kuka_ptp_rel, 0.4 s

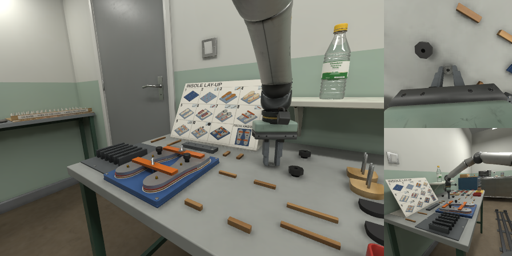R joints 24 69 29 59 -32 59 -25, 706 -130 2, 0 0 -100, -49 87 0, 22. Torso joints 510. Base. Camera 169 -235 222, 78 58 -22, 59 -81 -3

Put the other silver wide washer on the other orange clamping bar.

PTP_REL {A1 0.82, A2 -9.45, A3 1.07, A4 7.32, A5 2.37, A6 2.36, A7 1.68}
GRIP(16.6)
